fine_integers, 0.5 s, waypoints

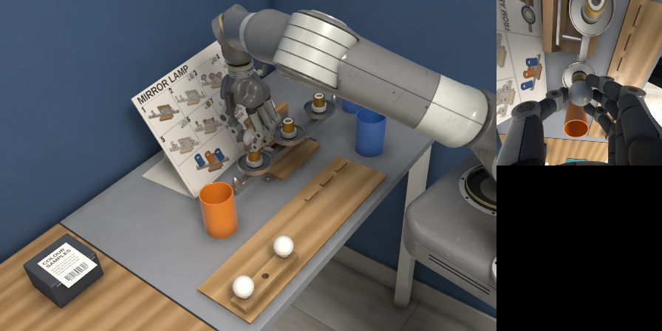R 624 119 169, -3 -1 -100, -96 -27 3, 37, tips 0 -29 176, 30 19 176, 0 31 179, -30 20 176. Base. Camera -240 796 948, 62 -48 -62, -66 -74 -9
62409,11861,16897,24841,-18864,-281,3740,0,-2922,17602,3034,1901,17586,0,3148,17919,-3034,2029,17610,0,0,0

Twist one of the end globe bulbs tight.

62436,11922,16876,24642,-19115,-307,2336,0,-1438,17158,3034,1825,17554,0,1575,17500,-3034,2016,17615,-12,1,-4
